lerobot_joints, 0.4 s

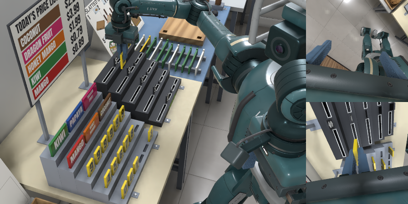R joints 110 86 -96 95 -87 104 -50, 380 -509 261, 0 0 -100, -86 51 0, 7. L joints 13 142 21 96 -30 110 -158, 269 318 543, 0 0 -100, 0 -100 0, 110. Torso joints 427. Base. Camera 516 598 1025, -17 -73 -67, -98 21 1
{"right_j1.pos": 110.2, "right_j2.pos": 85.9, "right_j3.pos": -95.7, "right_j4.pos": 95.0, "right_j5.pos": -87.0, "right_j6.pos": 104.2, "right_j7.pos": -50.3, "right_grip.pos": 6, "left_j1.pos": 13.5, "left_j2.pos": 142.5, "left_j3.pos": 21.4, "left_j4.pos": 95.9, "left_j5.pos": -29.9, "left_j6.pos": 110.5, "left_j7.pos": -158.0, "left_grip.pos": 100, "t1.pos": 426.6, "forward.pos": 0.0, "left.pos": 0.0, "turn_left.pos": 0.0}

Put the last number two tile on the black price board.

{"right_j1.pos": 110.4, "right_j2.pos": 83.3, "right_j3.pos": -92.3, "right_j4.pos": 74.8, "right_j5.pos": -92.7, "right_j6.pos": 107.9, "right_j7.pos": -68.6, "right_grip.pos": 0, "left_j1.pos": 13.5, "left_j2.pos": 142.5, "left_j3.pos": 21.4, "left_j4.pos": 95.9, "left_j5.pos": -29.9, "left_j6.pos": 110.5, "left_j7.pos": -158.0, "left_grip.pos": 100, "t1.pos": 426.6, "forward.pos": -0.1, "left.pos": 0.0, "turn_left.pos": 0.0}
